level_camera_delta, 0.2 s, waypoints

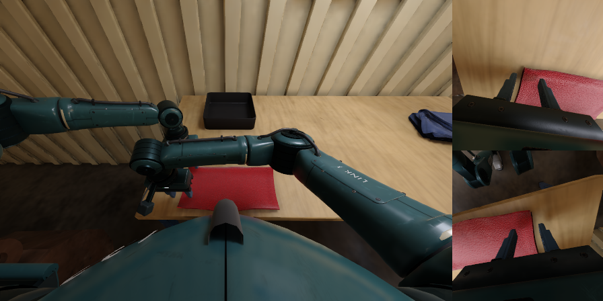R -142 448 218, 8 99 9, -100 8 4, 45. L -136 446 329, 9 99 -9, 100 -9 -2, 45. Base. Head 0 48. Camera 1287, 0 74 67, 100 0 0

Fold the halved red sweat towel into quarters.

R499518500 L499517500 B500499500
